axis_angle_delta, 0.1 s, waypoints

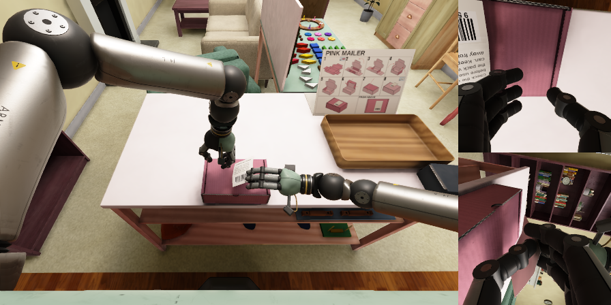R 449 -71 939, 19 97 -17, -21 21 95, 0, tips 0 -6 144, 23 -3 144, 0 7 147, -23 4 147. L 532 40 937, 4 13 -99, 1 99 13, 29, tips 0 24 145, 23 -23 146, 0 -23 147, -23 -23 146. Base. Head 0 52. Camera 131 -2 1485, 62 0 -79, 0 -100 0

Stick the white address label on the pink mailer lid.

right position: 0.0 0.0 -0.2; rotation: -0.83 0.54 -0.10 1.1; thumb: 0.0 0.5 -0.2; index: 0.0 0.0 0.0; middle: 0.0 -1.4 -0.7; ring: 0.0 -0.1 -0.1
left position: 0.1 -0.1 0.0; rotation: 0.32 -0.13 -0.94 0.5; gripper: 3.0; thumb: 0.0 0.1 0.0; index: 0.0 0.0 0.0; middle: 0.0 0.0 -0.1; ring: 0.0 0.0 0.0
base: 0.0 0.0 0.0
head: -0.1 0.0
